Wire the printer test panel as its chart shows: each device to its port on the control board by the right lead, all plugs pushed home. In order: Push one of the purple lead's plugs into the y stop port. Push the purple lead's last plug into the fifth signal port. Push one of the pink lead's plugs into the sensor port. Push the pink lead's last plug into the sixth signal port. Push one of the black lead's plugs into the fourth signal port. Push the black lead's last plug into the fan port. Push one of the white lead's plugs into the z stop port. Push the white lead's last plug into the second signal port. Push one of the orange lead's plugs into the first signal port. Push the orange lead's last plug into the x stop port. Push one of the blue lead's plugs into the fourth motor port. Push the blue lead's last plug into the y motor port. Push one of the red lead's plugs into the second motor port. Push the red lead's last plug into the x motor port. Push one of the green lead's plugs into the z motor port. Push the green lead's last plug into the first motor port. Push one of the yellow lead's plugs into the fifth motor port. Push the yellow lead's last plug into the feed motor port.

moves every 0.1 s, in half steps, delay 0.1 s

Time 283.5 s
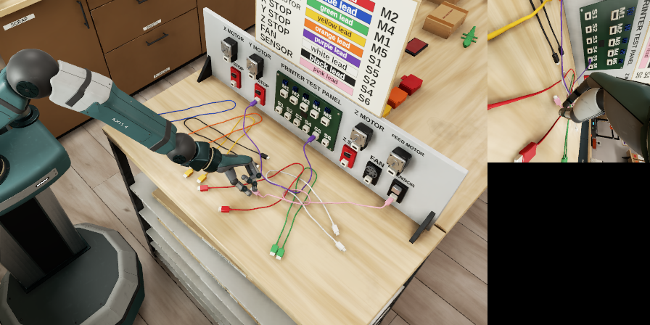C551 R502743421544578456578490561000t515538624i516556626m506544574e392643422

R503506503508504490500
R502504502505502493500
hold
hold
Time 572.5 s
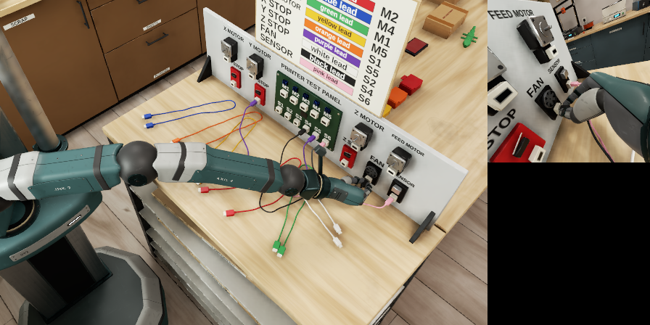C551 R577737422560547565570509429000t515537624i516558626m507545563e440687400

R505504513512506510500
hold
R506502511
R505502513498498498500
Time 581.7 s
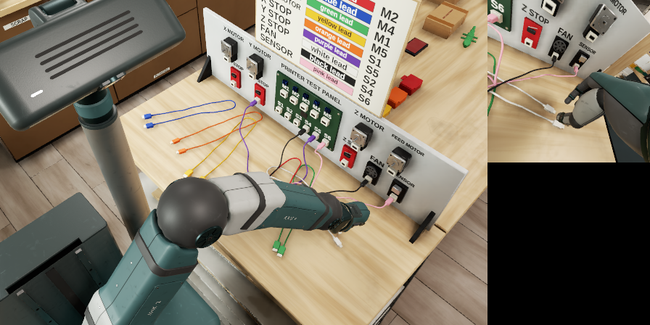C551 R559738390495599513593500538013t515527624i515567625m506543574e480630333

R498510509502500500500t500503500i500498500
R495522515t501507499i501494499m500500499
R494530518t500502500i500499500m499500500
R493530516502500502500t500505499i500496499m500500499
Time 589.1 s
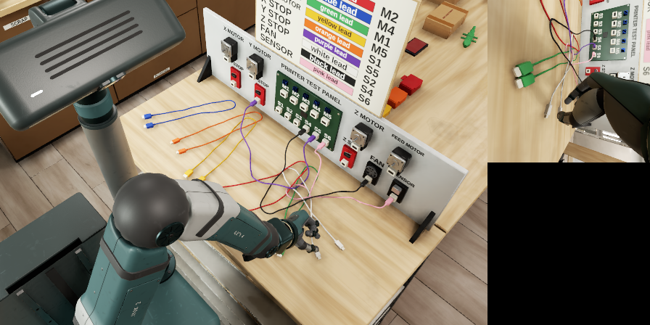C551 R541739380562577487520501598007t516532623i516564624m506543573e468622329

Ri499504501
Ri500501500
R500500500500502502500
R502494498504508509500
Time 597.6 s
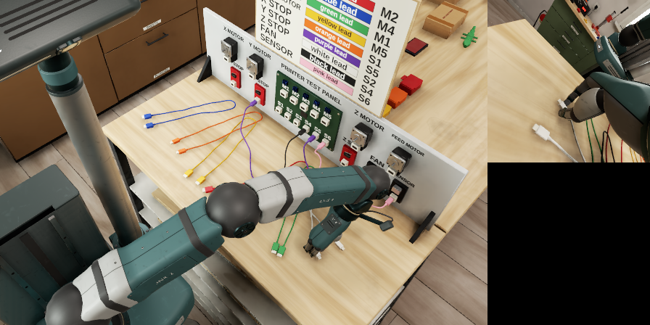C551 R543747378494599509417500444001t515537625i515562627m506543574e493665356

Rt501507497i502488496m500500498
Rt501511495i503484494m500500497
Ri502486495
Rt501512496i502486495m500500497
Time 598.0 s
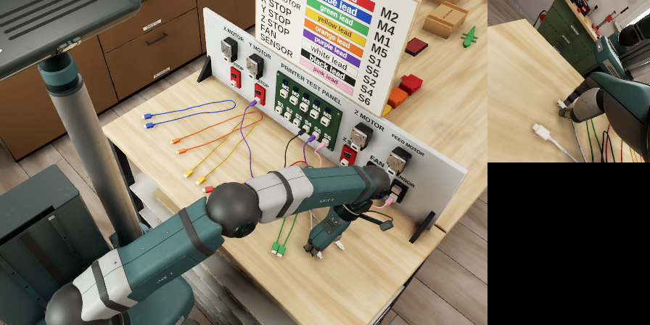C551 R543748378494599509417500443000t515537625i515560627m506543573e493665356

Rm500500497
Rt502511497m500500497
hold
Rm500500497
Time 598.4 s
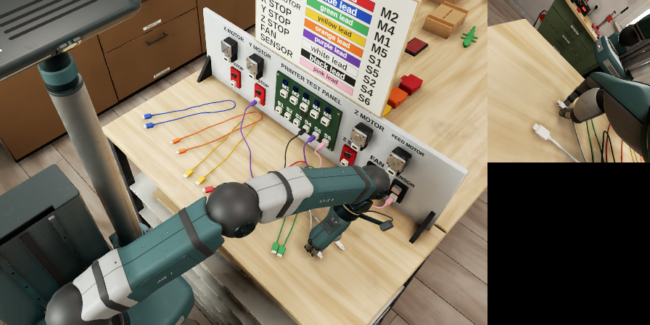C551 R543748378494599509418500443000t514538624i515560626m506544570e493665356

R502498502
R502482502502498500500
R502472500510490498500i502487496m500500497
R499476496523476495500
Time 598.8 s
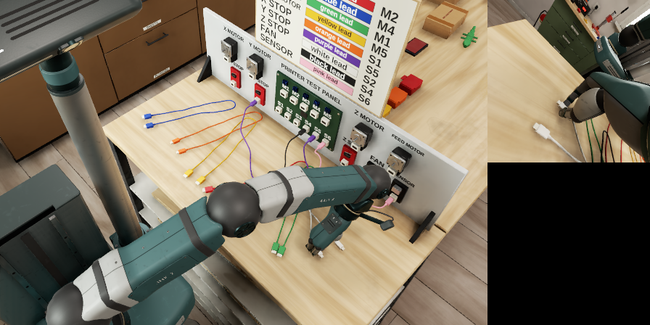C551 R544746379494599509418500443000t514537625i516559626m506544567e493665356

R497484495535460492500
R497488495543448489500m500501498
R497490495544442486500
R497490495542440485500
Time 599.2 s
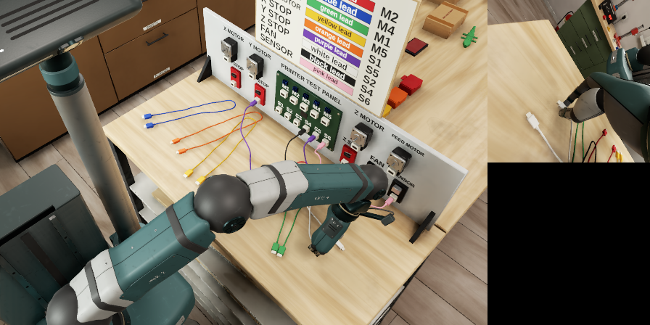C551 R544743379493595530436519426000t514537625i516559626m507544564e488653352

R497492497537438482500
R498494498535434480500
R498494498530432479500
R500494498526432478500
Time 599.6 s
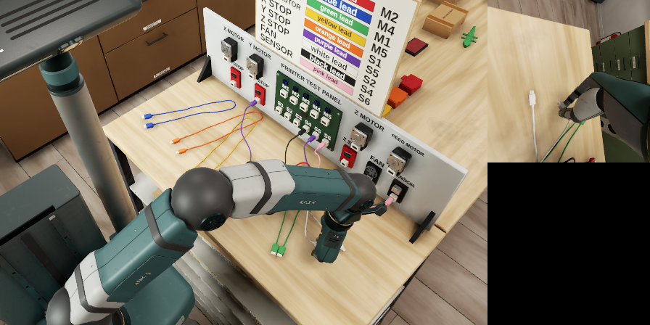C551 R543741379486586549471544415000t515537625i516559626m507545563e481641346

R500496500522430477500
R498498502519428473500
R498498502514428472500
R498498502510428471500t503513496
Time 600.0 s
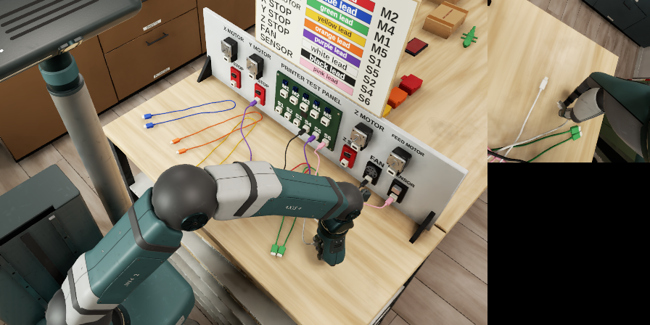C551 R542740379471580553529560425000t515537625i516559626m507545563e475635343

R499500504506426470500
R497500505503426469500
R495500505499426466500
R495502505496426464500
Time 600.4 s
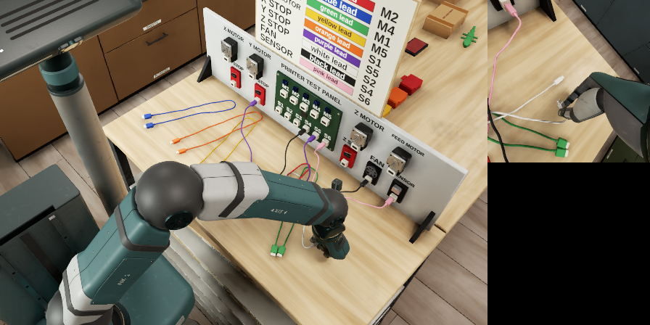C551 R542740379463584540574552457000t516537625i516559626m507545563e470631341

R493504508492426463500
R492506508488426462500
R491506506486428462500
R491508506481430459500t500513496
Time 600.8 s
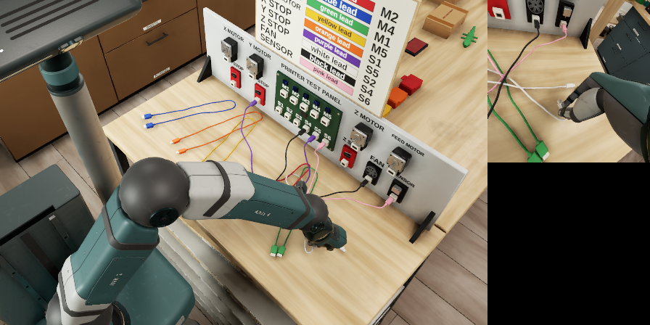C551 R541741380472594517596528503000t516537625i516559626m507545563e466627340

R490508508481434461500
R489508506480442463500
R491510504483458471500
R495518503490474482500
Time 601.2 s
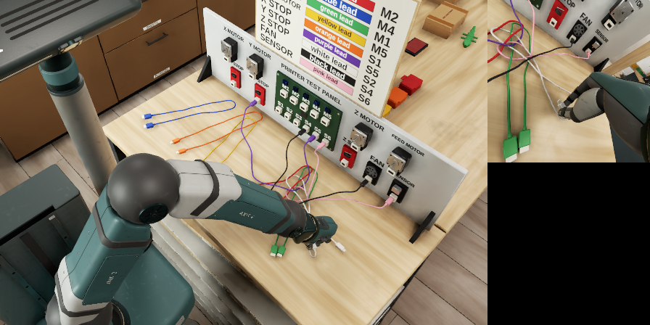C551 R540743380494600497591507541000t516537625i516559626m507545563e462625340

R497524503494488491500
R498526502
R498520500
R498510500500500500500
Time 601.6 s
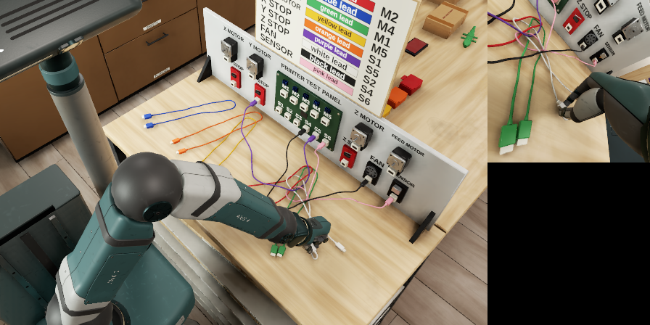C551 R540747380507599491583499556000t515537625i516559626m507545563e464627341

Rt502512496i503486495
hold
hold
R498508498500502502500
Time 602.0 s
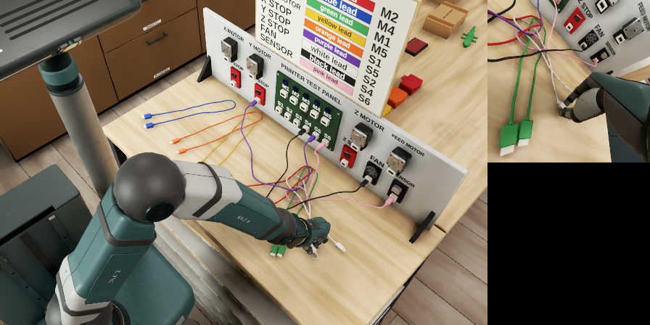C551 R540748380508599491583499556000t514537625i516559626m507545563e464627342

R500510498506510507500t502510497i501488496
R500512498513522512500t502509497i501489497
R503512497519532514500t502508498i500491498
R505514495523538513500t502508498m500500501
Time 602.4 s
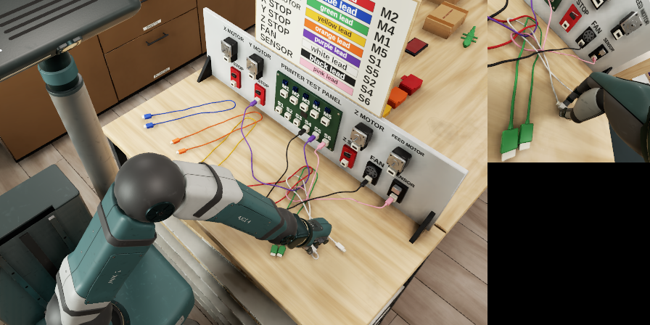C551 R540748380504600495587499550000t513537625i516558626m507545563e465627342

R507514494525540513500t503508498i501493498m500500502
R507514492527540511500i501493498
R509514494528540508500m500499502
R507514494530540506500m500499502
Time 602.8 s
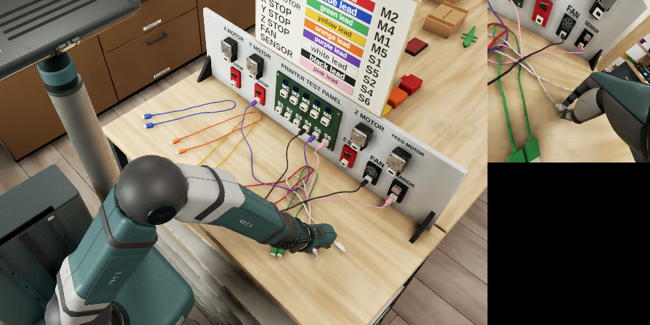C551 R541748380497599510596500528001t511535625i516557626m507545564e466627341

R507516494531540503500
R507518494533540501500t505508498i501494498m500500502
R507518494534538497500
R507520494536536494500
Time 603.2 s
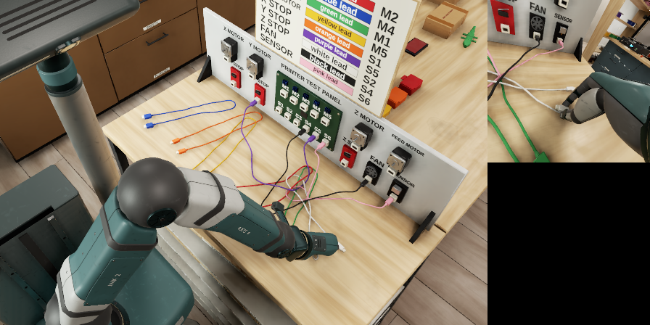C551 R542747380501594534600501496000t511535625i516557626m507544566e466628340

R507522494535534492500
R507522494537532492500
R509522494539530490500
R508520492538526486500
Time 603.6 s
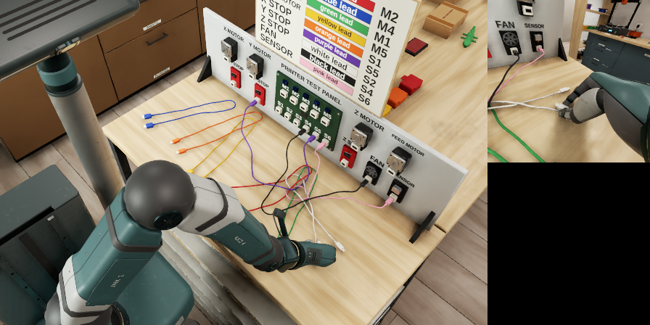C551 R544748379515582555596501473000t515536624i516558626m507544567e469629340

R508520490537524484500
R508522490539522483500
R510520490539520481500
R510520490537516482500
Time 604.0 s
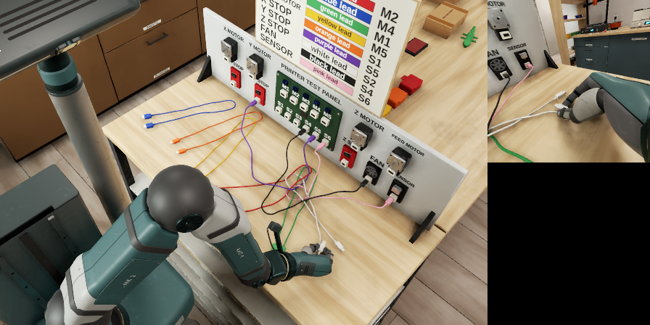C551 R546749379534561572590500457001t518534625i517556626m507544567e476636342

R508518492528512486500
R507516494519506492500
R505514497509504496500
R505512497
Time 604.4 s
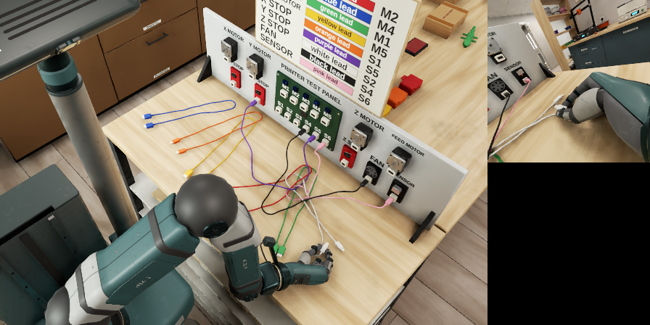C551 R547749378546541579587500450002t519533625i517555625m507544567e484644345

hold
hold
Rt497514496i500493497
R505508497t497518495i501489496m500500499
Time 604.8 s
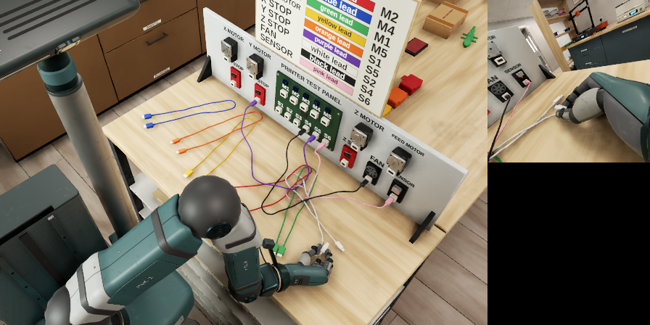C551 R547750378547539580586500449002t519532626i517554625m507544567e485645345

R505494497t497519495m500500497
R504476499
R509450502m500500497
R516430509t500513496i502490497m500501498
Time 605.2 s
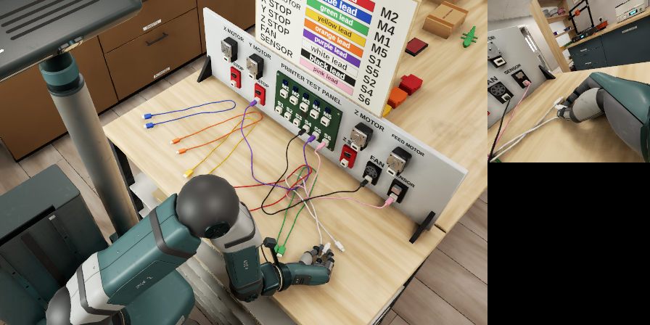C551 R547749377546539579586501449001t517534626i516556626m507544566e483643344

R542430524500498500500t500509497i501493498
R565440537m500500501
R574452541498498500500
R570460538498498500500t501510497i501490497
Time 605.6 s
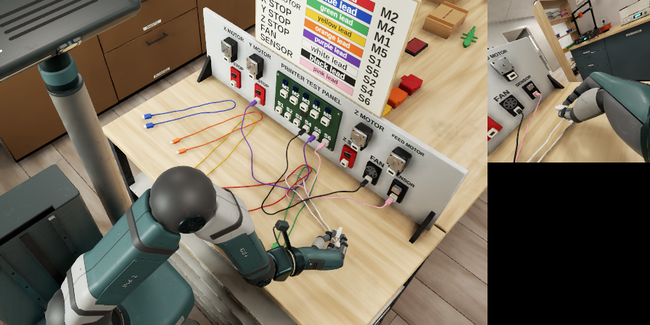C551 R556734382545539580587501450001t515535625i516558626m507545564e475635342

R553470527t502511497i502489496
R534480517500500500500t502512496i502488496m500500499
R516490507500500500500t501513496i502487496
R504496501t501513496i502488496m500501498
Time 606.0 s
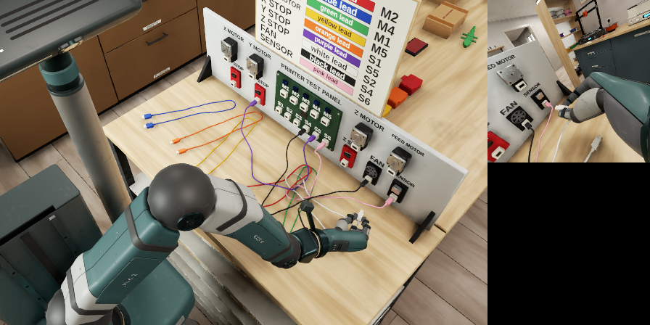C551 R567727389544540580588501452000t515535625i516557626m507544565e475634342

hold
hold
B499500500
B493500500
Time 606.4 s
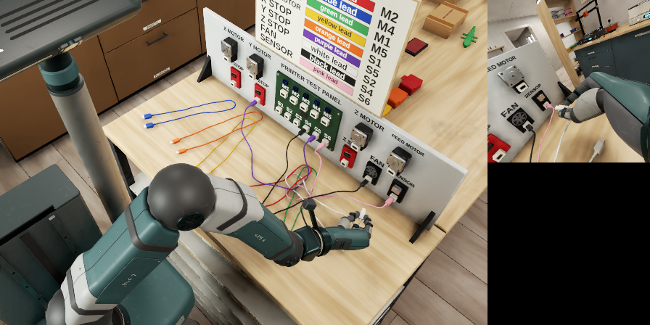C551 R568727389544540580588501452001t515536625i516557626m507545563e475634342

B482500499
B468500499
B456500498
B446500498
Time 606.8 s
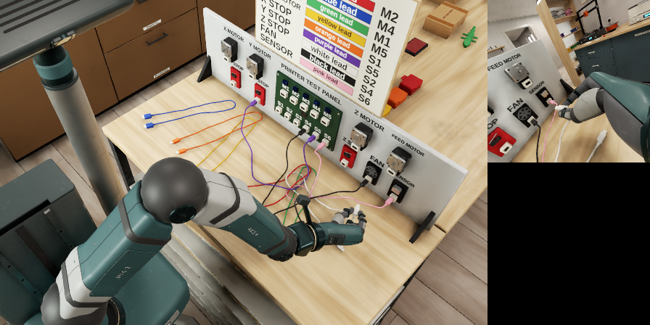C551 R563727394544540580587501451001t515536625i516557626m507545563e470634347

B440500497
B436500497
R500500500 B435500497
B437500497
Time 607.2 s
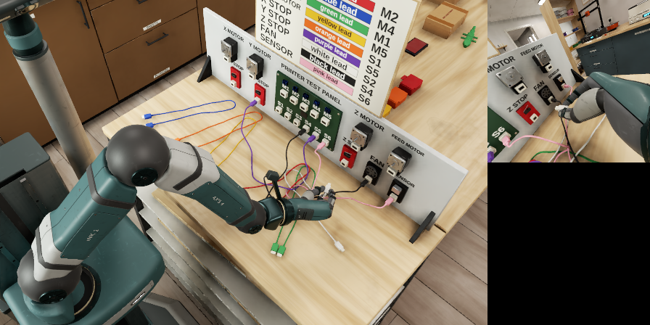C551 R546727411545540580587501451001t515536625i516557626m507545563e453634365

B441500497
B449500498
B460500499
B473500499
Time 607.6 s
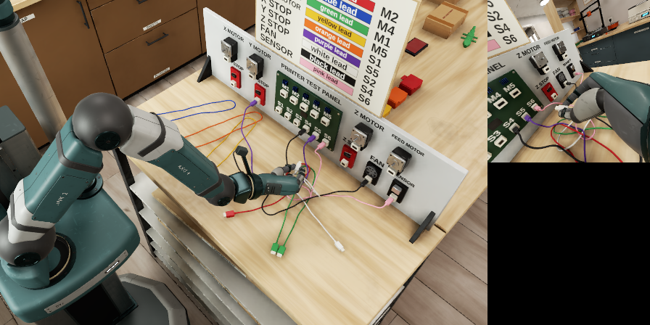C551 R530727428545540580587500450001t515536625i516557626m507545563e436634382

B487500499
hold
hold
hold
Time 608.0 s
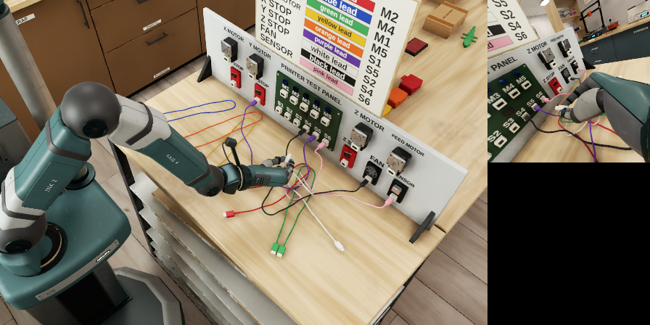C551 R525727432546540579587501450001t515536625i516557626m507545563e431634387

hold
hold
hold
R513500485500504500500
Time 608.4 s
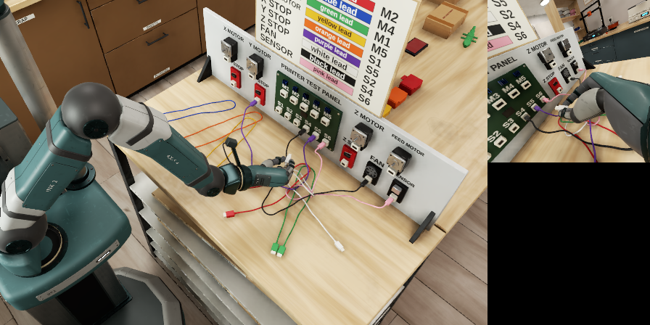C551 R525727432546540580587501450001t515536625i516557626m507545563e431634387

R528498469500506500500
R550498448500512500500
R565498431500516500500
R576498416500518500500
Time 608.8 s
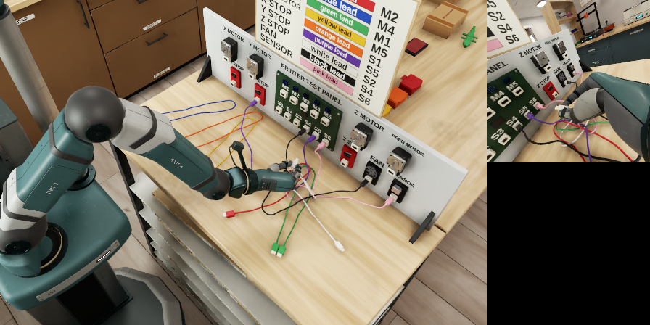C551 R531727427549540577584501446001t515536625i516557626m507545563e434636385

R581498411500518498500t502514496i502486495
R584498408500518498500t502515495
R584500406500518500500
R579498409500516500500
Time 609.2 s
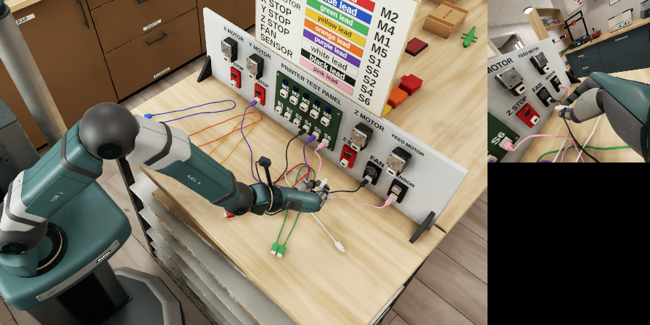C551 R548726410558540571577500436001t515536625i516557626m507545563e440640379

R572498417500514498500
R556498437500510498500
R537498455500508500500
R517498474
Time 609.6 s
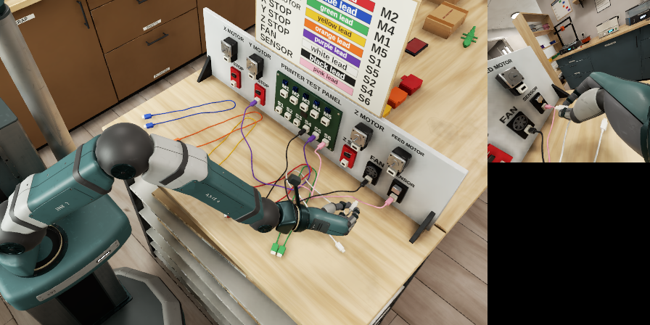C551 R564726394565539565571500429000t515536625i516557626m507545563e446646374

hold
hold
hold
B499500500
B492500500
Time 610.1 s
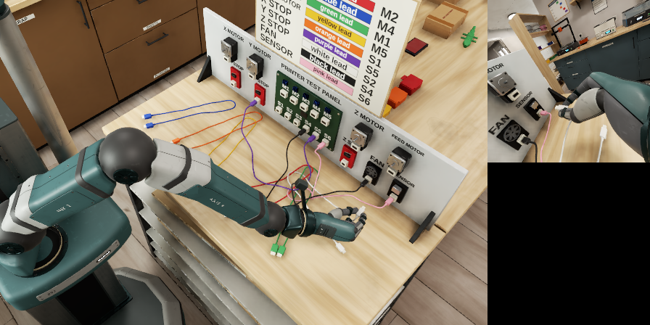C551 R566726391566540564569500428000t515536625i516557626m507545563e447647373

B480500501
B466500503
B454500504
R498498500 B444500504
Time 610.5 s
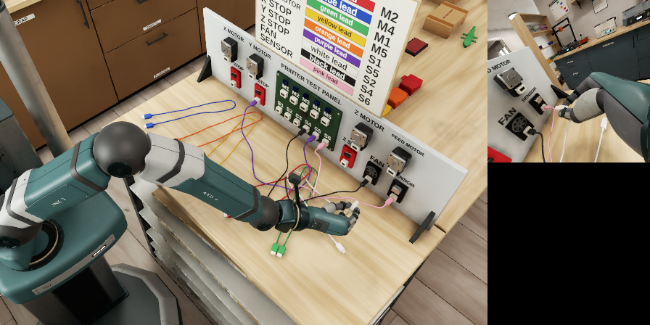C551 R563726395566539564569500428000t515536625i516557626m507545563e442647379

B439500504
B437500505
B439500505
B445500505
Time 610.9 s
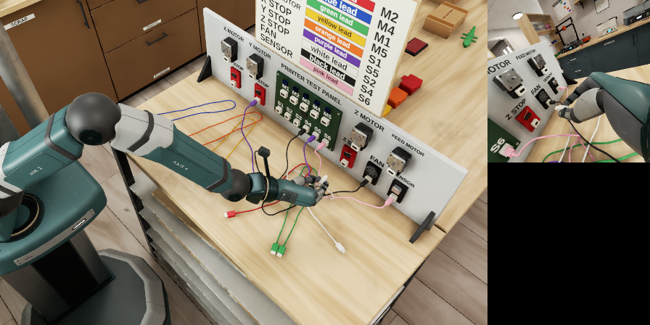C551 R544726418565539565570500429000t515536625i516557626m507545563e425647397

B455500504
B466500503
B480500502
hold
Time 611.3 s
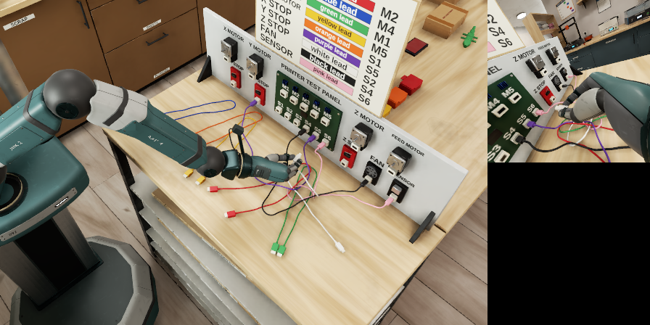C551 R529726434565539565571500430000t515536625i516557626m507545563e411647412

hold
hold
hold
hold
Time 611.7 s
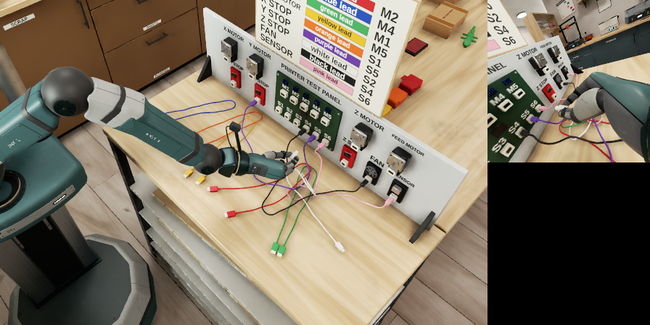C551 R529726435564539566571500430000t515536625i516557626m507545563e410647414

hold
R515504493500502502500
R532510485499502504500
R553520472500504508500
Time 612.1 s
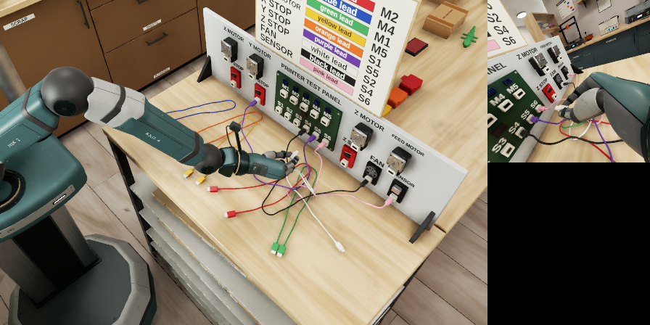C551 R529726435565540565571501430000t515536625i516557626m507545563e410648414

R572526462500506510500
R583530459501506512500
R585532465501506512500
R573532488500502508500
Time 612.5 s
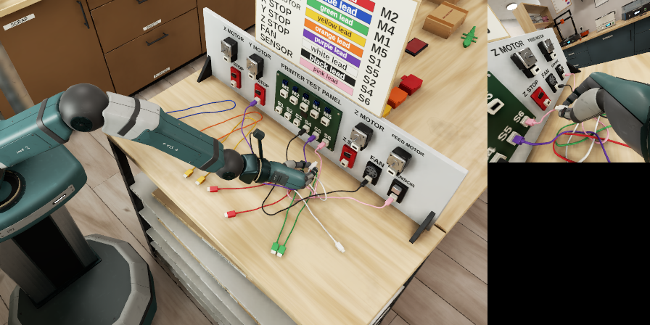C551 R544732429564544563568505427000t515536625i516557626m507545563e417659412

R558528512
R542518522500498500500
R528510516500498500500
R519504514500498498500
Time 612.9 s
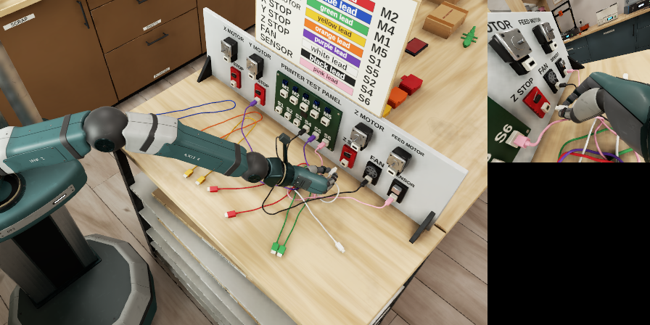C551 R556737431562547563568508427000t515536625i516557626m507545563e424675412

R515500513
R508500510
R503498503500500500500
R500500500
